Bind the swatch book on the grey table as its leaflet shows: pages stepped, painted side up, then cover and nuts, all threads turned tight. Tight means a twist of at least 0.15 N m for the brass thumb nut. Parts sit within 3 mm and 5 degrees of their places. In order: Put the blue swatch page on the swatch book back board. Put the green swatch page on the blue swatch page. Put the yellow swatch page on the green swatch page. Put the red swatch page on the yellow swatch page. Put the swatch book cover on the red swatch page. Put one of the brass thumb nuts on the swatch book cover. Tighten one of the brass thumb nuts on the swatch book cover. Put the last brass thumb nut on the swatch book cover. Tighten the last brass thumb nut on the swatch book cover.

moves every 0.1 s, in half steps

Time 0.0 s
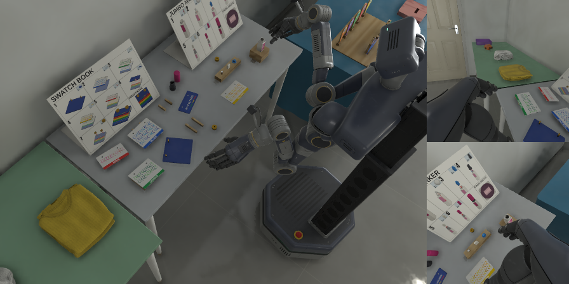C560 R570784545430568478514543589096t515488623i521606624m504606625r487607622l472604602e609780466 L512798415439573530558517580096t515512623i521394624m504394625r487393622l472396602e583839425

R503498500 L503498500
R503494500 L503494500e500494500
R503482500e500482500 L503480500e500482500
R503466500e500466500 L503464500e500466500
R503452500e499456502 L503452500e493456502
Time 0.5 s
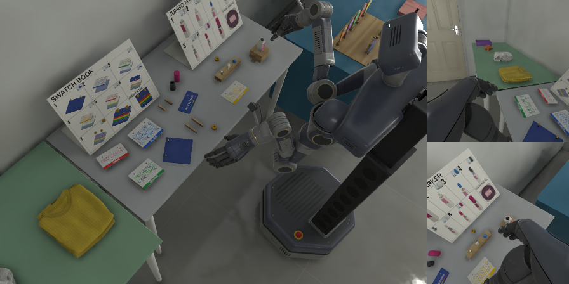C560 R570779545430568478514543589096t515488623i521606624m504606625r487607622l472604602e609776466 L512792415439573530558517580096t515512623i521394624m504394625r487393622l472396602e583835425

R506444499e498450503 L503444500e481452506
R504450501e498454503 L503448500e488454503
R503456500e499458502 L503454500e500458500
R503456500e500458500 L504456501e503458500
R503460500e500460500 L504460501e511460498
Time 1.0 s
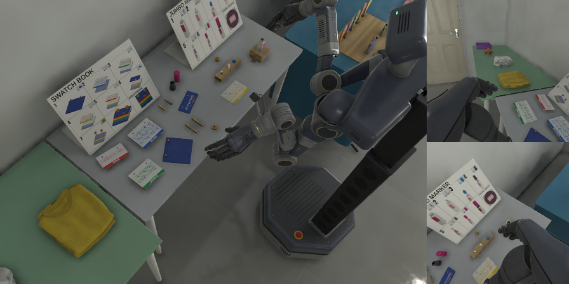C560 R570766545430568478514543589096t515488623i521606624m504606625r487607622l472604602e609763467 L512779415439573529558517580096t515512623i521394624m504394625r487393622l472396602e580822426

R503474500e502470497 L503474500e526470495
hold
hold
hold
hold
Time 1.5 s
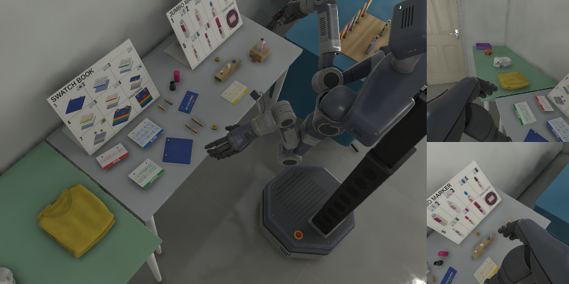C560 R570764545430568478514543589096t515488623i521606624m504606625r487607622l472604602e609760466 L512778415439574530558516580096t515512623i521394624m504394625r487393622l472396602e584818425

hold
hold
R506494505502500501500
R509488514503502502500e497508515
R512482524506506505500e495510526
R517474535510508507500e495512531
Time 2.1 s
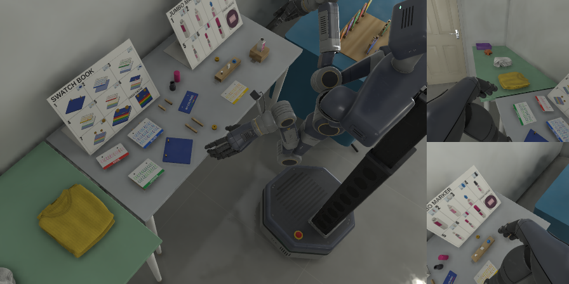C560 R571762548429568481515541590096t515488623i521606624m504606625r487607622l472604602e609761469 L512777415439573530558516580096t515512623i521394624m504394625r487393622l472396602e583818425

R521466543512508507500e493514540
R525458551517508507500e494516552
R529454556518510509500e496524559
R535450558521510508500e499526569
R540446557524510508500e504530575
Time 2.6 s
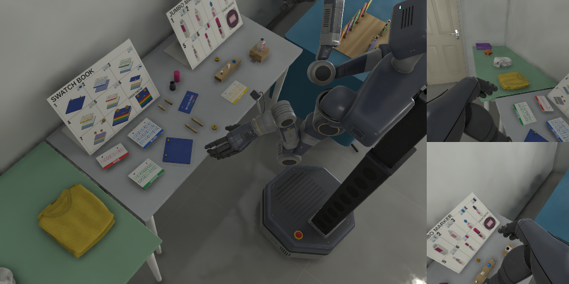C560 R577751562424565498521527594096t515488623i521606624m504606625r487607622l472604602e607766483 L512777415439573530558516580096t515512623i521394624m504394625r487393622l472396602e583818425

R543446556527510507500e511534583
R544448552529508504500e518536587
R544452548530506500500e525536591
R544456542530506497500e534536592
R540466537528504493500e544538592
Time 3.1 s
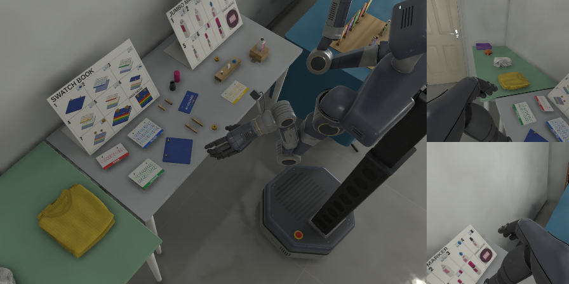C560 R588737577424562521527501596096t515488623i521606624m504606625r487607622l472604602e613776507 L512777415439573530558516580096t515512623i521394624m504394625r487393622l472396602e583818425

R538480530527500487500e555538590
R534492525525498483500e565540587
R529504521524496481500e572538580
R517514517522490477500e577534574
R498518513522480474500e581524569
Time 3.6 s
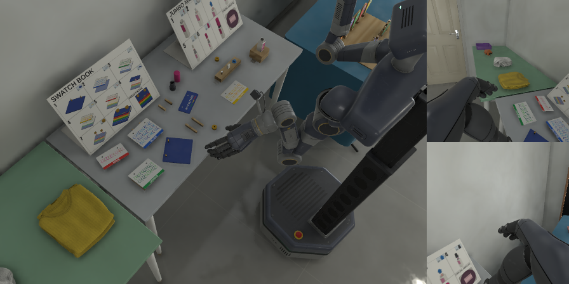C560 R596736584435568534522474594096t515488623i521606624m504606625r487607622l472604602e632785530 L512777416439573530558516580096t515512623i521394624m504394625r487393622l472396602e583818425

R480522507521470471500e583516566
R470530500518462469500e585508560
R470542498514460468500e585504553
R475558497508460469500e588504545
R485572494501460471500e587504537
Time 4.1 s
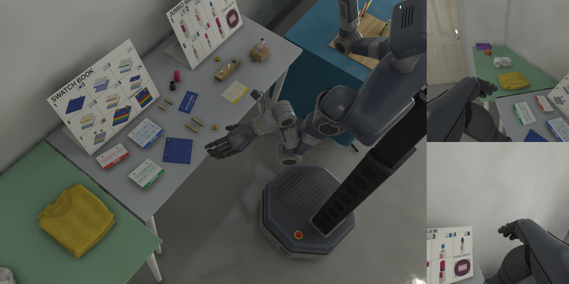C560 R589748585447581525481460590096t515488623i521606624m504606625r487607622l472604602e655788545 L512777416439574530558516579096t515512623i521394624m504394625r487393622l472396602e583818425

R496582492496464472500e586502528
R504586491492468474500e583500522
R513588489487472478500e579500514
R519586487483474483500e574500507
R525578486482478484500e566500504
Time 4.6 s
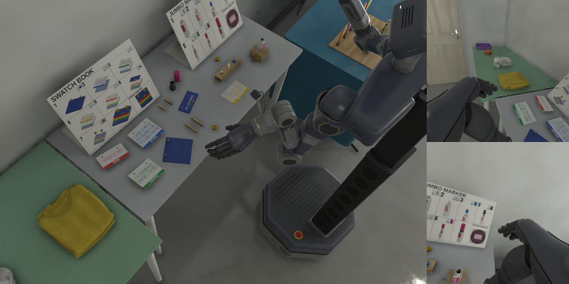C560 R591772581463593503448477582096t515488623i521606624m504606625r487607622l472604602e677788550 L512777416439573530558517579096t515512623i521394624m504394625r487393622l472396602e583818425

R528572486481482489500e559498501
R526562485480486490500e551498498
R525552483483490493500e542498496
R523542485485492494500e535498496
R519534487488494496500e528498496
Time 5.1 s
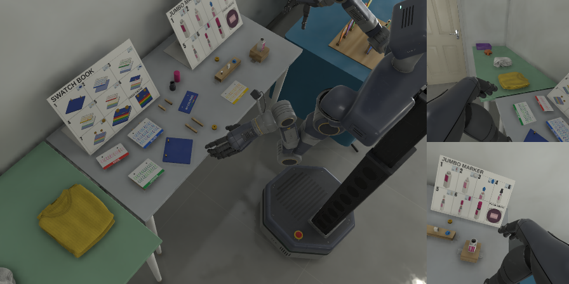C560 R598789577472594483437496577096t515488623i521606624m504606625r487607622l472604602e691788549 L512777416439573530558517579096t515512623i521394624m504394625r487393622l472396602e583818425

R514524491492496497500e520498497
R509512494494498498500e510500500
R504504498e502500501
hold
hold
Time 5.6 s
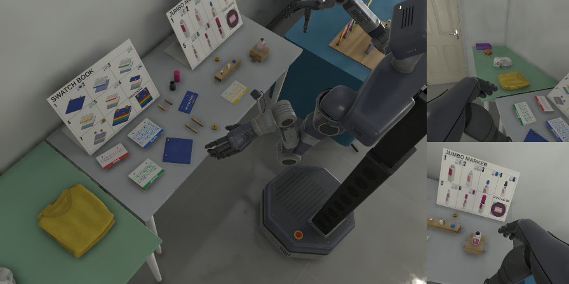C560 R600793576474594478435500576096t515488623i521606624m504606625r487607622l472604602e694788548 L512777416439573529558517580096t515512623i521394624m504394625r487393622l472396602e583818425

hold
hold
hold
R502496497
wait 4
Ri498500500m500487500r500495501
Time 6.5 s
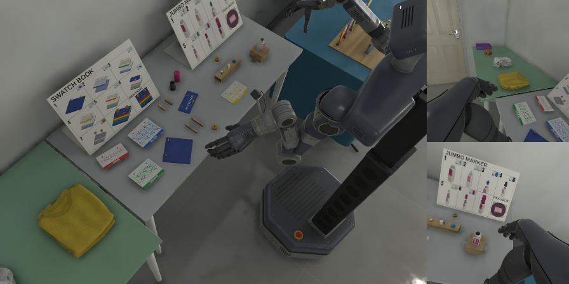C560 R600792575474594478435500576096t515488623i521606624m504606625r487607622l472604602e694788548 L512777416439573529558517580096t515512623i521394624m504394625r487393622l472396602e583818425

Ri496500500m500461491r500472499l501485506
Ri495500500m501444468r501440477l505454502
Rm502454454r502442452l507437477
Ri498500500m502477460r505467448l506453454
Rm501494479r503492468l504482458
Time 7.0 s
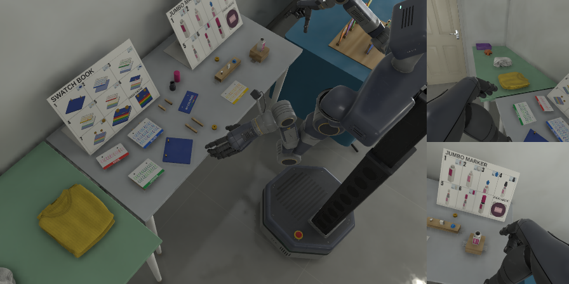C560 R600792575474594478435500576071t515488623i516605624m506544578r490540573l478537573e694788548 L512777416439573529558517580096t515512623i521394624m504394625r487393622l472396602e583818425

Rr500499492l500499479
Rr500500498l501500496
Rr499501498l501501497 B500501500
B501506501
Rl500500499 B503514503
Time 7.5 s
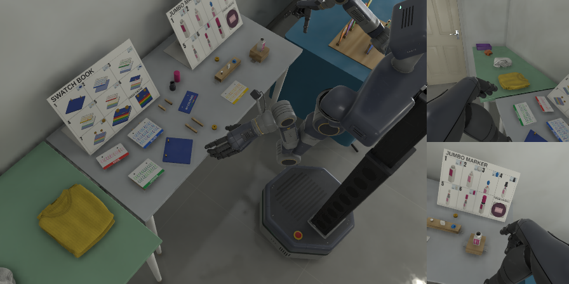C560 R600792575474594477435500576072t515488623i515606624m506543575r490541567l479539560e693788548 L511777415439573529558517580096t515512623i521394624m504394625r487393622l472396602e582818425

Rl500500499 B506522504
R493498492 B507530506
B509538507
B510544509
B512550510
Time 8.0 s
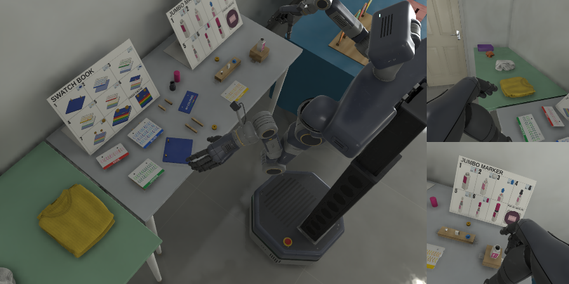C560 R577792564475594477433500574072t515488623i515606624m506543575r490541566l479539559e674788540 L494777401438573528556517581096t515512623i521394624m504394625r487393622l472396602e567818415

B512555511
B513560511
B514563512
B515566513
B515568513
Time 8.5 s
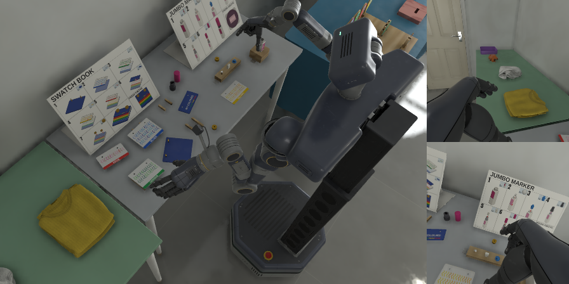C560 R541792543476594476430500571072t515488623i515606624m506543575r490541566l479539559e640788525 L465777377437573525552517584096t515512623i521394624m504394625r487393622l472396602e538818394

B516569513
B516568513
B515567513
B514565513
B514561512
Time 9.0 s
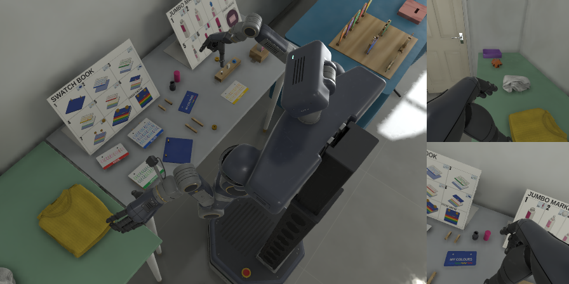C560 R503792519477594475426500567072t515488623i515606624m506543575r490541566l479539559e603788505 L435777349436574522548516586096t515512623i521394624m504394625r487393622l472396602e507818370

B513557511
B512552510
B511547509
B509540508
B507533507
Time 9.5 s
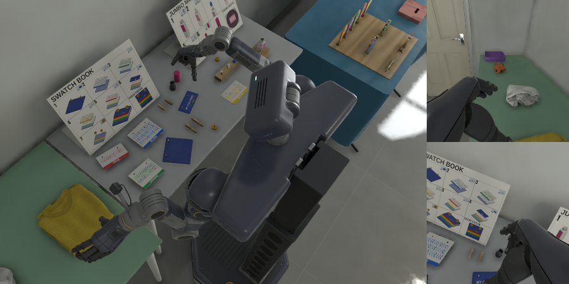C560 R477792501478594474424500565072t515488623i515606624m506543575r490541566l479539559e576788490 L415778329435574520545516588096t515512623i521394624m504394625r487393622l472396602e485818351

B506526505
B504518503
B502510502
hold
hold
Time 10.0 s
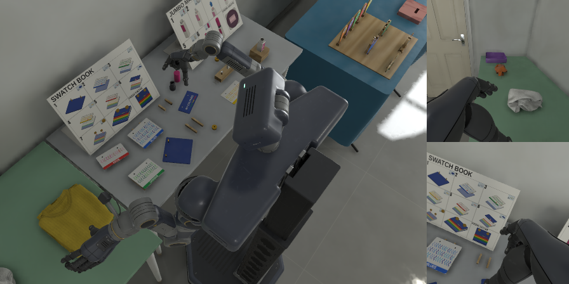C560 R470792496478594474423500564072t515488623i515606624m506543575r490541566l479539559e567788485 L410777323435573519544516588096t515512623i521394624m504394625r487393622l472396602e478818345

hold
hold
hold
hold
hold
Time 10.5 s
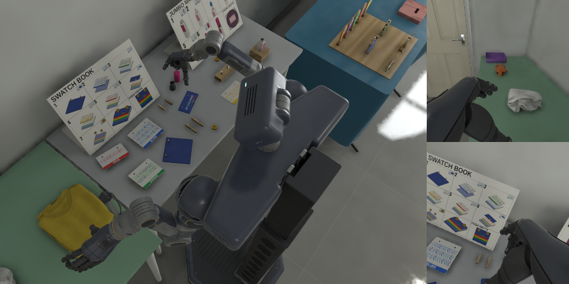C560 R470792496478594474423500564072t515488623i515606624m506543575r490541566l479539559e567788485 L410777324435574519544517588096t515512623i521394624m504394625r487393622l472396602e478818345

hold
hold
R489518487t500505501i500496501
R476538475
R466554465t500505501i500496501
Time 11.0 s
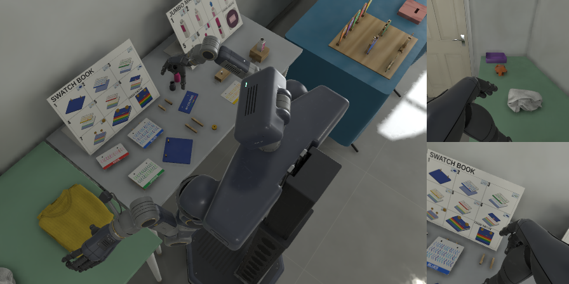C560 R467798493478594474423500564065t515492624i516602625m506543575r490541566l479539559e566790484 L410777324435573519544517588096t515512623i521394624m504394625r487393622l472396602e478818345

R460564460t500505501i500494501r500500499
R455570457t500509502i500490502m500500497r500500498l500500499
R455572457t500501500i500499500m500500499r500499500l500500501e478526476
R455572457r500500501l500500501e478522479
R455570457m500500502r500500501
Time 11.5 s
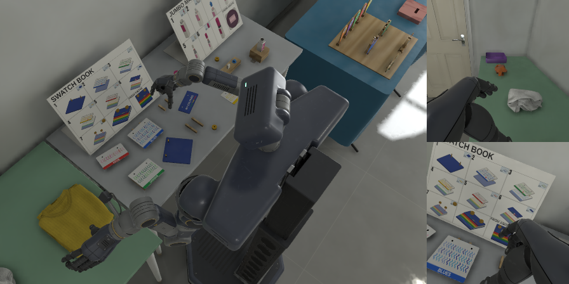C560 R454818482478594473423500564060t515496625i515598625m506543573r490540566l478539560e560798477 L410777324435573519544517588096t515512623i521394624m504394625r487393622l472396602e478819345

R456570458m500500501
R458568459
R463560463
R469550468
R476540475
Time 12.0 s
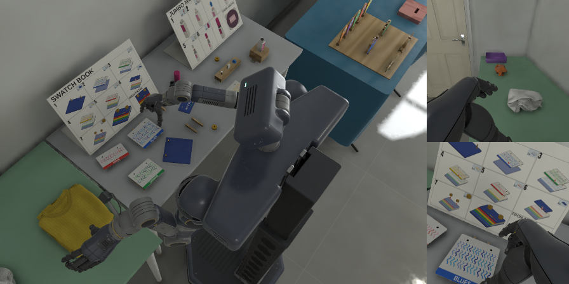C560 R443834472479594474423500564061t515495624i515599625m506543574r490540566l478539560e553803471 L410777324435573519544517588096t515512623i521394624m504394625r487393622l472396602e478819345

R483530483e486500495
R492516491
hold
hold
hold
hold
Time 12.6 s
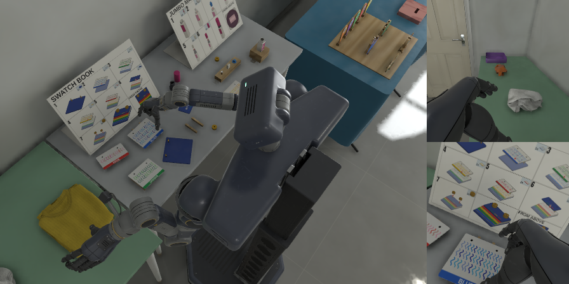C560 R441837471478594474423500564061t515495624i515599625m506543574r490540566l478539560e551803470 L410777324435573519544517588096t515512623i521394624m504394625r487393622l472396602e479818345

R493500480500498500500
R484506464
R486518465500498500500
R491530476500498500500
R497532488
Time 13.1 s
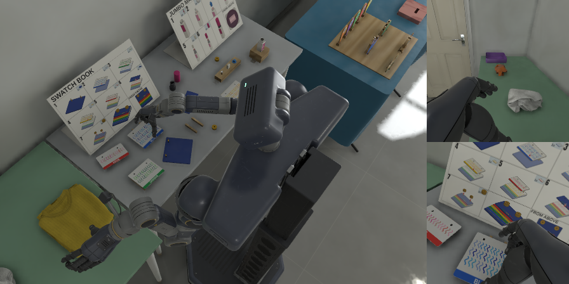C560 R438842464479594473422501563061t515495624i516599625m506543574r490540566l478539560e548804468 L410777324435574519544517588096t515512623i521394624m504394625r487393622l472396602e479818345

R500530497
R503526500
R503522500500498500500
R502516501
R501512498
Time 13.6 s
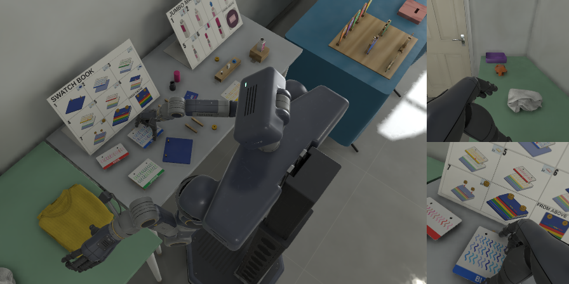C560 R438849464479594473422501562061t515495624i516599625m506543574r490540566l478539560e548806466 L410777324435573519544517588096t515512623i521394624m504394625r487393622l472396602e478818345

R501506498
hold
R503502500i499499500
hold
Rt499505500i499495500
Rt500505500i500494500
Rt500506500i500494500
Rt500506500i500498500
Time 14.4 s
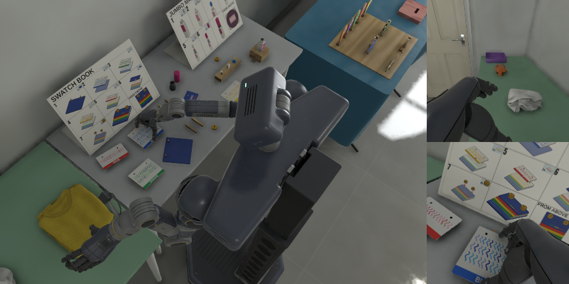C560 R438849464479594473421500562056t516498624i515596625m506543574r490540566l478539560e548806465 L410777324435573519544517588096t515512623i521394624m504394625r487393622l472396602e479818345

Rt499506500
Rt499504501i500494501
Rt499509501i500488501m500500498r500500498l501500498
Rt500515501i501482501m500500497r500500497
Rt500517500i501480501m500500497r500500497l501500497
R503496500m500500497r500500497
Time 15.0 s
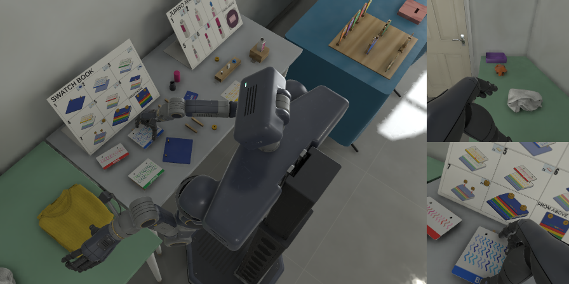C560 R438849464479594473422500562055t516499624i515595625m506543571r490540563l479539557e548806465 L410777324435573519544517588096t515512623i521394624m504394625r487393622l472396602e479818345

R503488500m500500497r500500497l501500497
R501476498m500500497r500500497e499492512
R501466498e497488515
R503454500t500518501m500500497r500500497l500500498e494488515
R502448501e494488515
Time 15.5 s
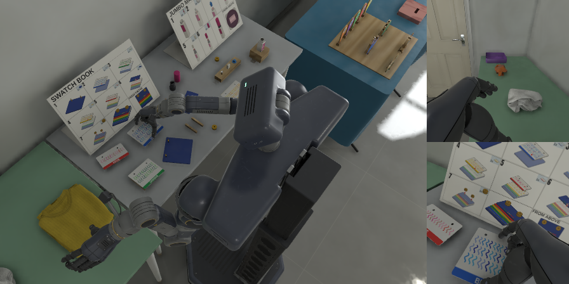C560 R438841463479594473422500562056t515498624i515595625m506544567r490540559l479539554e548804468 L410777324435573519544517588096t515512623i521394624m504394625r487393622l472396602e478819345

R502466501m500500497r500501497l500500498e496490509
hold
R501498498m500501498l500501499
hold
R507498498m500501498r500501499l500501499
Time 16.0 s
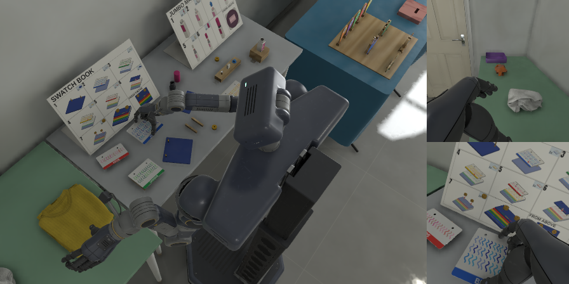C560 R438838464479594473422501562056t515498624i515594625m506545564r490541557l479540552e547803469 L410777324435574519544517588096t515512623i521394624m504394625r487393622l472396602e479818345

R525492483499490502500
R546486467499478502500
R565482456499470502500r499501499l500501499e553512499
R577482450497464500500
R584488453497462500500
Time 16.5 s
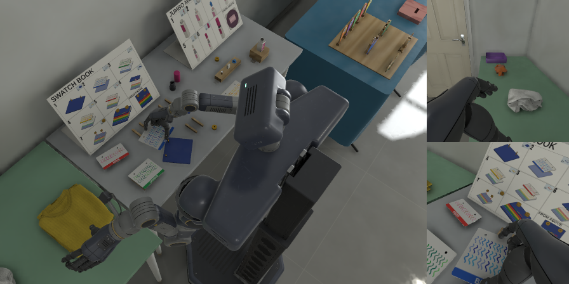C560 R453834453485593467409500541056t515498624i515594625m506545563r490542556l478542551e559806468 L410777324435573519544517588096t515512623i521394624m504394625r487393622l472396602e478819345

R586496457496462502500
R579514464494464501500e566510481
R566532471494468501500
R545540479494474501500
R528536486496480502500
